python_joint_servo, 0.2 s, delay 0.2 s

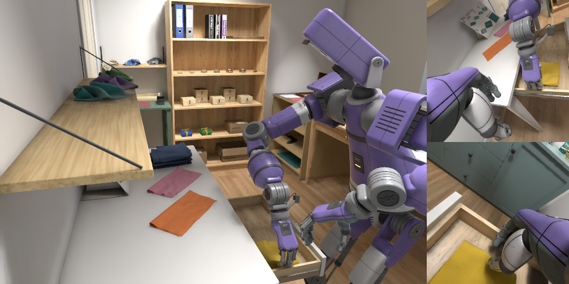R joints 86 17 -107 96 60 -44 -2, 343 72 751, 0 -19 -98, 0 98 -19, 19, tips 15 29 124, 21 64 126, 4 62 124, -13 65 122. L joints -46 84 57 131 -89 46 161, 355 269 962, 0 0 -100, -65 76 0, 55, tips 15 -12 125, 21 -82 125, 4 -82 125, -13 -82 122. Torso joints 455. Base. Camera 812 814 1460, -26 -91 -33, -96 27 2
right.servo_j([1.507, 0.298, -1.872, 1.682, 1.053, -0.770, -0.027])
right.gripper.move(0.019)
right.move_thumb(0.015, 0.029, 0.124)
right.move_index(0.021, 0.064, 0.126)
right.move_middle(0.004, 0.062, 0.124)
right.move_ring(-0.013, 0.065, 0.122)
left.servo_j([-0.809, 1.458, 0.995, 2.295, -1.551, 0.806, 2.817])
left.gripper.move(0.055)
left.move_thumb(0.015, -0.012, 0.125)
left.move_index(0.021, -0.082, 0.125)
left.move_middle(0.004, -0.082, 0.125)
left.move_ring(-0.013, -0.082, 0.122)
torso.move(0.455)
base.move(0.000, 0.000, 0.000)

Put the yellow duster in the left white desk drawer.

right.servo_j([1.535, 0.366, -1.807, 1.811, 1.033, -0.777, 0.046])
right.gripper.move(0.023)
right.move_middle(0.004, 0.068, 0.126)
right.move_ring(-0.013, 0.064, 0.122)
left.servo_j([-0.809, 1.459, 0.995, 2.296, -1.552, 0.807, 2.819])
left.move_index(0.022, -0.082, 0.125)
